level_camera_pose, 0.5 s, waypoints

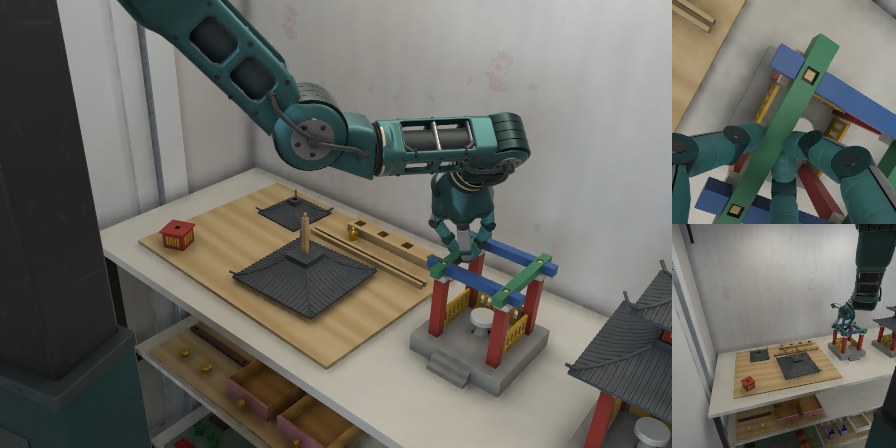R 226 556 890, 22 96 17, 75 -6 -66, 9, tips 0 -25 152, 6 3 154, -5 3 153. Base. Camera 732, 1 50 87, 100 -2 0
R556639473522596517575494434009t500500500i500500500m500500500 B500500500

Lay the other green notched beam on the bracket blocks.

R557639473522596517575494434018t500492498i485491491m514492491
